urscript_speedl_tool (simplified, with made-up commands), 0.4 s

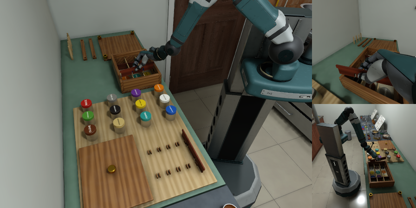R -103 630 928, -62 73 -28, -42 0 91, 2, tips 15 36 124, 24 53 125, 6 54 125. Base. Camera 767, 0 70 72, 100 -1 0

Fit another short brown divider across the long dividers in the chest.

speedl(in_tool([0.001, -0.002, 0.000, 0.00, 0.00, 0.00]), a=5)
rq_move(254)
set_thumb([0.000, 0.000, 0.000])
set_index([0.000, 0.000, 0.000])
set_middle([0.000, 0.000, 0.000])
set_base([0.138, -0.010, -0.379])
